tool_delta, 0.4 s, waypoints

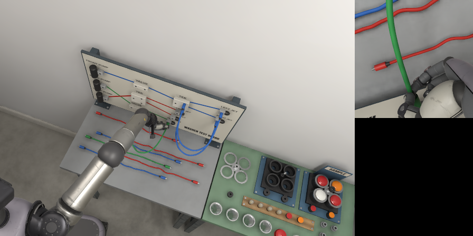R 104 1348 599, 92 39 8, -40 90 18, 0, tips 16 31 89, 16 46 91, 5 38 53, -8 37 46. Base. Camera 1443, 10 89 44, 99 -11 0

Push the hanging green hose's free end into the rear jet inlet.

R505498497500499500501t501514493i503487492m500499501r500500500 B501500501
